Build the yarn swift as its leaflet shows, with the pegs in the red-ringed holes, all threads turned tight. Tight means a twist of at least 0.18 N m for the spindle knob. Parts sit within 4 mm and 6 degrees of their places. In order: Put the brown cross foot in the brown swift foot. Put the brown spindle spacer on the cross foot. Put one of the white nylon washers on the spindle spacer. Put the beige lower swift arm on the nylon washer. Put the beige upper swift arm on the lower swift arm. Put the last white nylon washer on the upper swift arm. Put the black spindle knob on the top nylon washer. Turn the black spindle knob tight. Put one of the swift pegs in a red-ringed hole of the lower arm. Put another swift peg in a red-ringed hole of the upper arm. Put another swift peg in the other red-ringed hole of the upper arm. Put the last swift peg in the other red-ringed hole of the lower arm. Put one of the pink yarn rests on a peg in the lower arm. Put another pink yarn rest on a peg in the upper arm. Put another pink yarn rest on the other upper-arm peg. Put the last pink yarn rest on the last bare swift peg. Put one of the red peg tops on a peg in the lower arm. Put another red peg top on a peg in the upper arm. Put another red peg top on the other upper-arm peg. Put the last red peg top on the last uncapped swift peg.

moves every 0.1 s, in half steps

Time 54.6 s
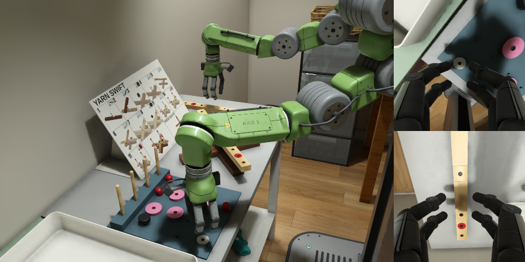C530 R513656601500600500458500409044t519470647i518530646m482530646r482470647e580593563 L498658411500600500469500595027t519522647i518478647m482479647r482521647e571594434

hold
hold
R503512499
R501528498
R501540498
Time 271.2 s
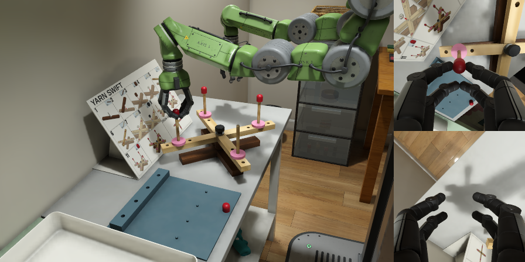C530 R532641608500600500542500409045t519470647i518530647m482530646r482470646e594581561 L480627500500600500597500525017t519516646i518483646m482493643r482508643e549576465

L501508498t500501500i500501500r500499500
L501508498i500499500m500499500r500501500
L503506499t500501500i500498500m500498500r500502500
Lt500502500i500498500m500497500r500503500
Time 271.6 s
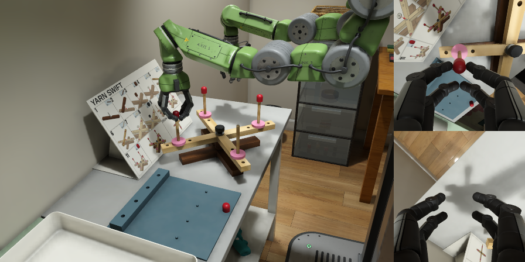C530 R532641608500600500542500409045t519470647i518530647m482530646r482470646e594581561 L480629500500600500597500525021t519518647i518481647m482492643r482509643e548576465

L503496497t500503500i500497500m500496500r500504500
L503480497t500506500i500494500m500489502r500510502
L505468491500502500500i500496500m500488503r500511503
L518484466m500489503r500510503
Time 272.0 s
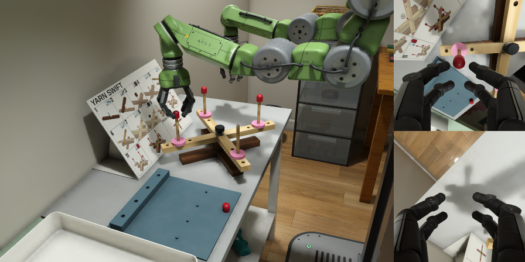C530 R532641608500600500542500409045t519470647i518530647m482530646r482470646e594581561 L481625498500600500597500524031t519523647i518476647m482482645r482519646e549575465

L535512436500502500500m500493502
Re497498501 L546532417500504500500m500496501r500504501e553546453
L549538409500506500500r500502500e557548452
Re497498501 L549544409500506500500e558546455
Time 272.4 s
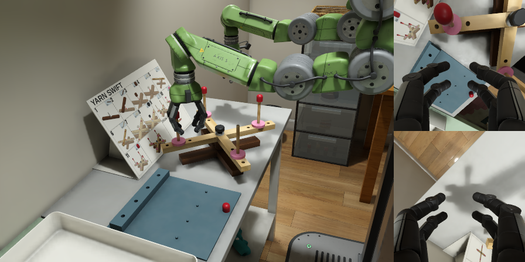C530 R532640608500600500542500409045t519470647i518530647m482530646r482470646e594581561 L490631481499600501598501521032t519524647i518476647m482477647r482523647e560583455

L548546411498506499500m500499500
L548546413498506499500
L548546413499506497500
L548546411499504497500
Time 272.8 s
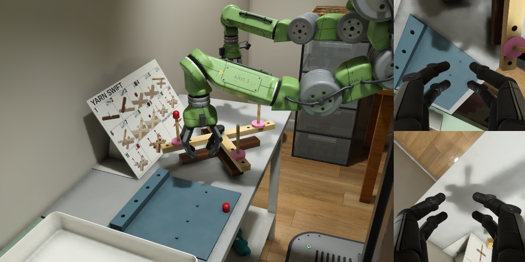C530 R532640608500600500542500409045t519470647i518530647m482530646r482470646e594581562 L500641462500600500599500517032t519524647i518476647m482476647r482524647e573591447

L550546412498504499500
L550546414500506500500
L548546413500506500500
L543540420498504499500
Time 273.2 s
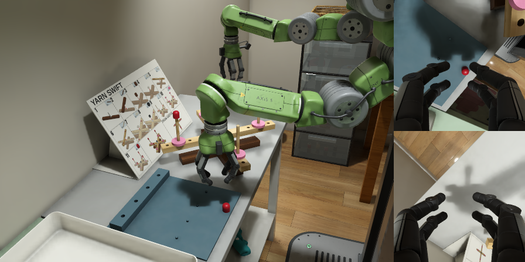C530 R532640608500600500542500409045t519470647i518530647m482530646r482470646e594581562 L510651444500600501599500513032t519524647i518476647m482476647r482524647e586597442

L539534431498504499500
L528526450
L518518468
L508506484
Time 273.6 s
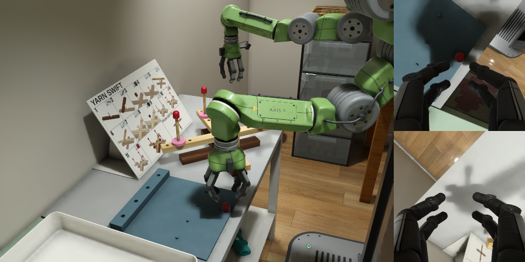C530 R532640608500600500542500409045t519470647i518530647m482530646r482470646e594581562 L515656434500600501599500512032t519524647i518476647m482476647r482524647e591599441

hold
L503500499
hold
L502498501
R503488499e500490500 L502488501e500496500
R503472499e500480500 L503472499e500488500
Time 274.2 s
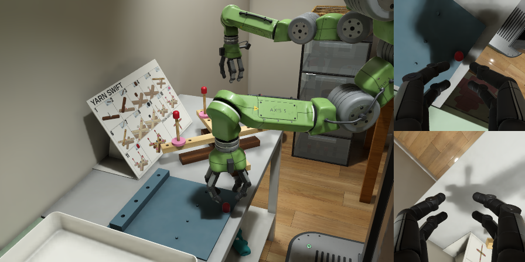C530 R532640608500600500542500409045t519470647i518530647m482530646r482470646e594580562 L515656434500600500599500512032t519524647i518476647m482476647r482524647e592599441

R503468499e499478502 L501468498e498480499
R503474499e499480502 L501476498e498480499
R501480498e499480502 L503482499e500482500
R500480500e499480502 L501480498e500482500
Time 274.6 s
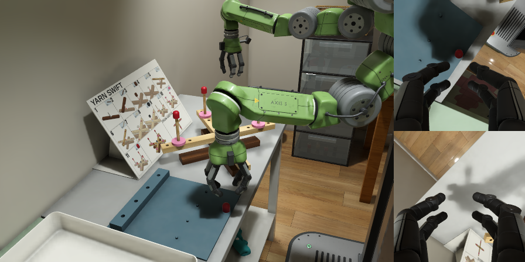C530 R532634608500600500542500409045t519470647i518530647m482530646r482470646e594575562 L515650434500600500599500512032t519524647i518476647m482476647r482524647e592595441

R501482498e499482502 L500480500e500482500
R503482499e500482500 L502484501e500482500
R503480499e500482500 L503482499e500482500
R503482499e499482502 L503482499e500482500
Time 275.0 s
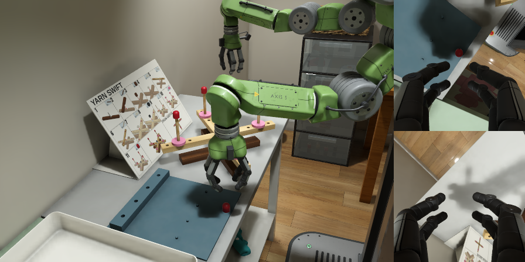C530 R532630608500600500542500409045t519470647i518530647m482530646r482470646e594571562 L515646434500600500599500512032t519524647i518476647m482476647r482524647e592591441

Re500486500 Le500486500
Re500492500 Le500490500
hold
hold
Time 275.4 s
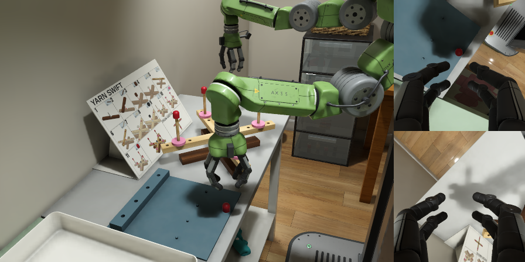C530 R532629608500600500542500409045t519470647i518530647m482530646r482470646e594570562 L515645434500600500599500512032t519524647i518476647m482476647r482524647e592589441

hold
L501514498499502502500
L501532498
L500548500500504500500
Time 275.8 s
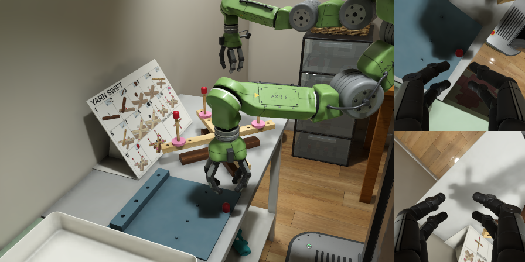C530 R532629608500600500542500409045t519470647i518530647m482530646r482470646e594570562 L515650434500600500599500511032t519524647i518476647m482476647r482524647e592590441

L500558500500506500500
L500564500500506500500
L501560498499506502500
L501552498
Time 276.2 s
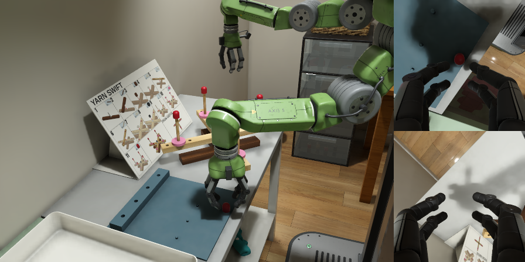C530 R532629608500600500542500409045t519470647i518530647m482530646r482470646e594570562 L515663434500600500600500506032t519524647i518476647m482476647r482524647e591593441

L501544498
L502536501
L502526501
L502514501
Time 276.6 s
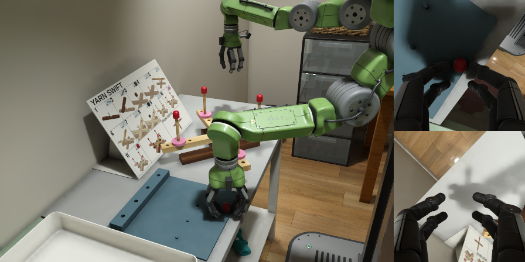C530 R532629608500600500542500409045t519470647i518530647m482530646r482470646e594570562 L515670434500600500600500506032t519524647i518476647m482476647r482524647e591595441

hold
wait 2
L503500499t500494500i500506500m500506500r500494500
L503502497t500489500i500511500m500511500r500489500
Lt500496499i500506499m500506499r500495499
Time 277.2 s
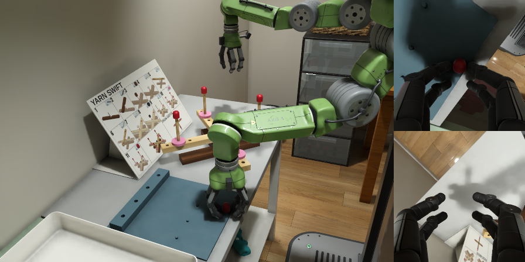C530 R532629608500600500542500409045t519470647i518530647m482530646r482470646e594570562 L515671434500600500600501506022t519519647i518480647m482481647r482519647e591595441

Lt500498500i500502500m500502500r500499500
Lm500503500r500497500
Lt500494499i500506499m500505499r500495499
Lt500491497i500512496m500511496r500489496
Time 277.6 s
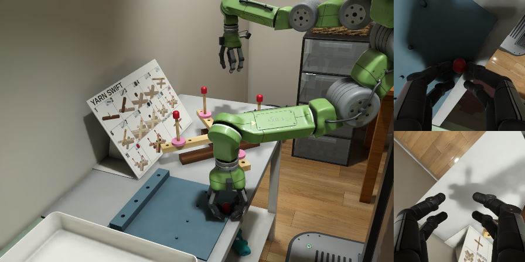C530 R532629608500600500542500409045t519470647i518530647m482530646r482470646e594570562 L515671434500600500600501506019t519517647i518482647m482486647r482515646e591595441

hold
Lt500492497i500512495
L502498501
L502488501i500512496r500498500
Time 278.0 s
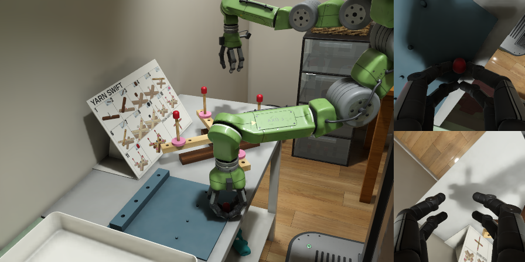C530 R532629608500600500542500409045t519470647i518530647m482530646r482470646e594570562 L515671434500600500600501506017t519516647i518483647m482493643r482508643e591595441

L501474498
L501464498
L503458499
L502460501
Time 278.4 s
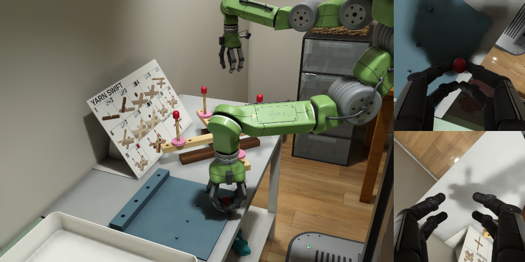C530 R532629608500600500542500409045t519470647i518530647m482530646r482470646e594570562 L515665434499600500600501506017t519516647i518483647m482493643r482507644e592594441

L502466501
L500480500
hold
hold
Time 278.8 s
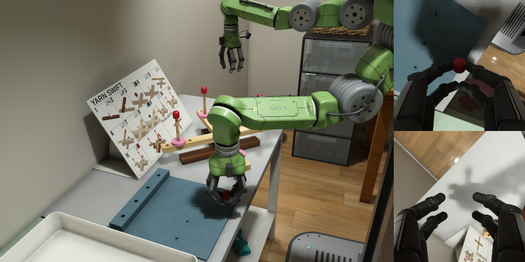C530 R532629608500600500542500409045t519470647i518530647m482530646r482470646e594570562 L515659434499600500600501506017t519516647i518483647m482493643r482507644e592593441

hold
hold
Re497498501 Le498510499
hold
hold
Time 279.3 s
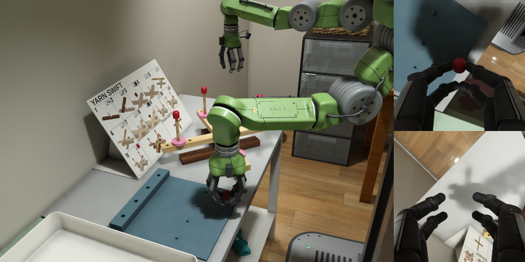C530 R532629608500600500542500409045t519470647i518530647m482530646r482470646e594569562 L515660434500600500600500506017t519516647i518483647m482493643r482507644e592594441

hold
hold
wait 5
L495480502500504500500
L488458511500510500500
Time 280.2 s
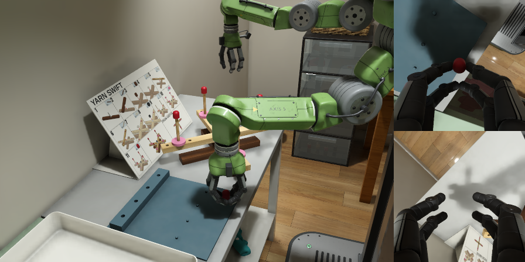C530 R532629608500600500542500409045t519470647i518530647m482530646r482470646e594569562 L515659434500600500600500506017t519516647i518483647m482493643r482507644e592594441

L481434519500520500500
L478420526501530498500
L475412534501538498500
L477412541500540500500
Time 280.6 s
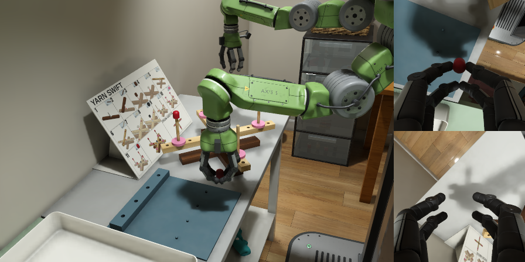C530 R532629608500600500542500409045t519470647i518530647m482530646r482470646e594569562 L509642440500600500599500485017t519516647i518483647m482493643r482507644e586589441

L482412547500540500500
L488416553501538498500
L495422562503538499500
L505434570503540499500
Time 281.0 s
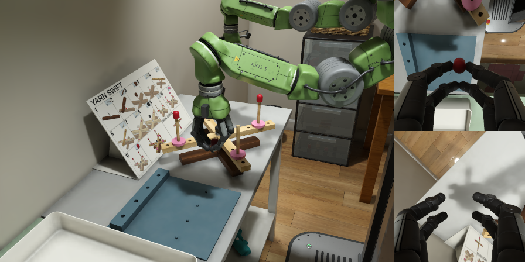C530 R532629608500600500542500409045t519470647i518530647m482530646r482470646e594569561 L506625452500600500590500457017t519516647i518483647m482493643r482507644e581581443

L524452576500540500500
L542470580500540500500
L554490576503536499500
L558504565503532499500
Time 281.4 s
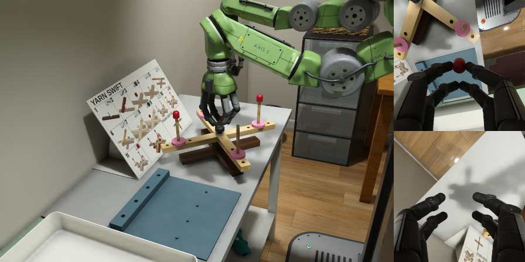C530 R532629608500600500542500409045t519470647i518530647m482530646r482470646e594569561 L514617468499600500574500433017t519516647i518483647m482493643r482507644e584577445

L548510544501522498500
L533510526501510498500
L517506512
hold
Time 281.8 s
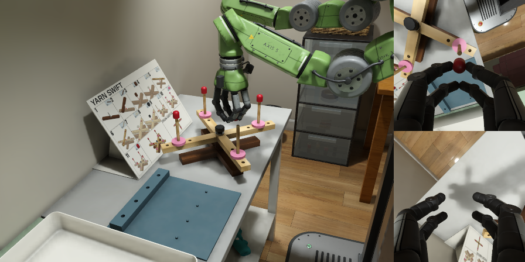C530 R532629608500600500542500409045t519470647i518530647m482530646r482470646e594569562 L521619476500600500567500426017t519516647i518483647m482493643r482507644e588578444

hold
L501500498
L503500499
L509508505
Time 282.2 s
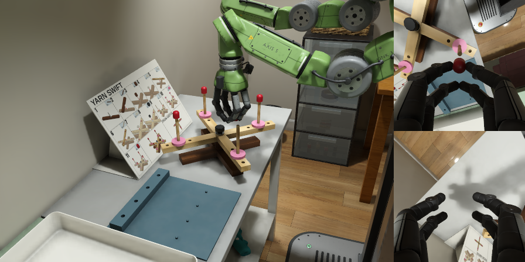C530 R532629608500600500542500409045t519470647i518530647m482530646r482470646e594569562 L521619476500600500567500426017t519516647i518483647m482493643r482507644e588578444

L514518509
L512522508
L507520505
L504516501
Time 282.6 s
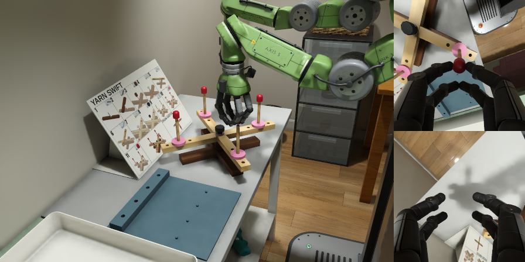C530 R532629608500600500542500409045t519470647i518530647m482530646r482470646e594569562 L523624477500600500567500426017t519516647i518483647m482493643r482507644e590580444

L503514499
L503512499
L503512499
hold
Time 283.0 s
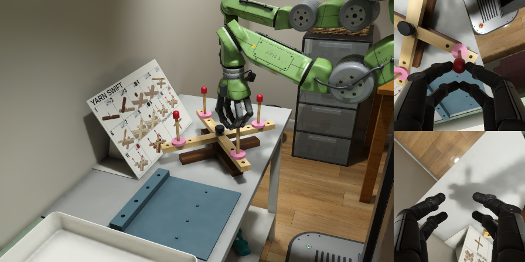C530 R532629608500600500542500409045t519470647i518530647m482530646r482470646e594569562 L523627478500600500567500426017t519516647i518483647m482493643r482507644e590582444

hold
hold
hold
hold
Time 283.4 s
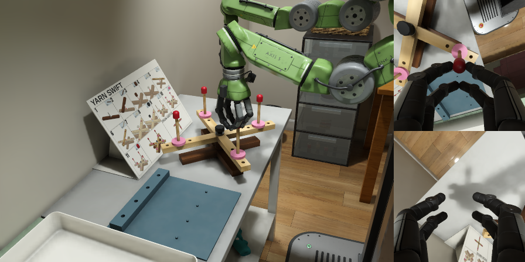C530 R532629608500600500542500409045t519470647i518530647m482530646r482470646e594569562 L523627478500600500567500426017t519516647i518483647m482493643r482507644e590582444

hold
hold
hold
hold
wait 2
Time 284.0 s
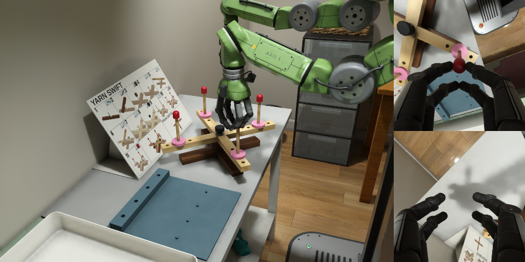C530 R532629608500600500542500409045t519470647i518530647m482530646r482470646e594569562 L523627478500600500567500426017t519516647i518483647m482493643r482507644e590582444

hold
L501504498t500494498i500508498m500501500
L501510498t500498500i500502500r500499500
L503510499t500501500i500499500m500499500r500501500
L503506499t500502500m500499500r500502500
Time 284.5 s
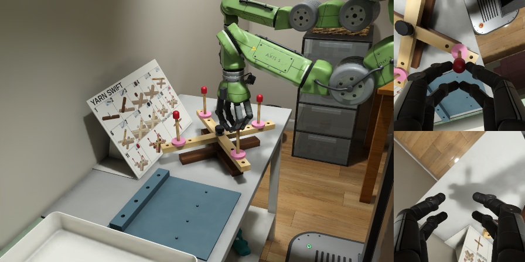C530 R532629608500600500542500409045t519470647i518530647m482530646r482470646e594569562 L523628478500600500567500426019t519517647i518482647m482493644r482507644e590583444

Lt500502500i500498500m500498500r500503500
L501496498t500503500i500498500m500497500r500503500
L501482498t500506500i500494500m500491501r500509501
L498468495t500511499i500489499m500483502r500516502
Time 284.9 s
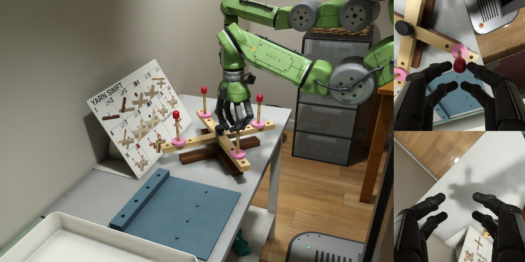C530 R532629608500600500542500409045t519470647i518530647m482530646r482470646e594569562 L523628478500600500567500426023t519519647i518480647m482490644r482510644e590582444

L474468482m500483502r500517502
L446478466t500506500m500487502r500513502
L427490453m500492501r500508501
L421498442
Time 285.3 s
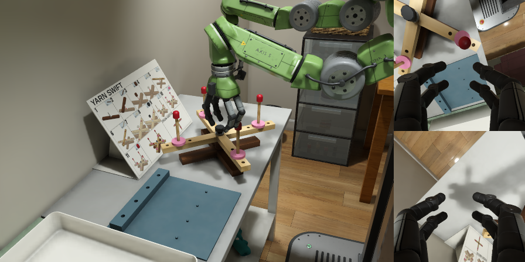C530 R532629608500600500542500409045t519470647i518530647m482530646r482470646e594569562 L513623472501600500567500426044t518530647i518470646m482472646r482528646e583580446

L433502426
Re497498501 L455504412e470514489
L484506401
L505506400
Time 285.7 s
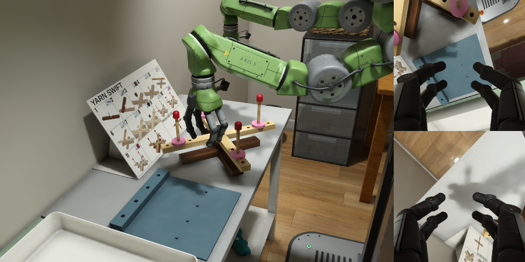C530 R532630608500600500542500409045t519470647i518530647m482530646r482470646e594569561 L502624454501600501567500426044t519530647i518470646m482470646r482530646e576581444

L514514412
L514526431
L508530458
L504526482
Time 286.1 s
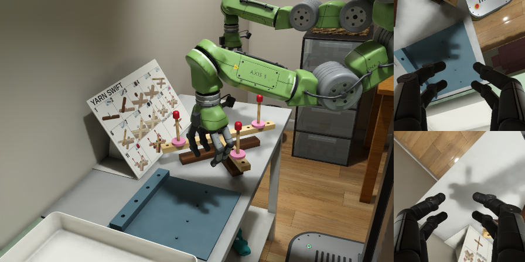C530 R532629608500600500542500409045t519470647i518530647m482530646r482470646e594569562 L505628439500600501567500426044t519530647i518470646m482470646r482530646e579585441

L502514494
hold
hold
hold
